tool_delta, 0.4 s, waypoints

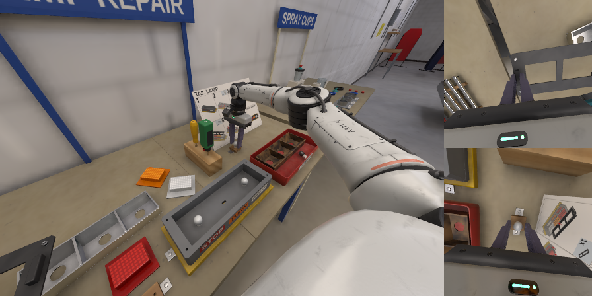R 69 435 609, 0 100 1, -68 0 73, 39. L -607 309 -104, 0 100 0, 85 0 53, 11. Base. Camera 473, 0 61 80, 100 0 0

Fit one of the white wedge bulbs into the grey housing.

R500500494500500500476 L500500500499500500489 B500500500
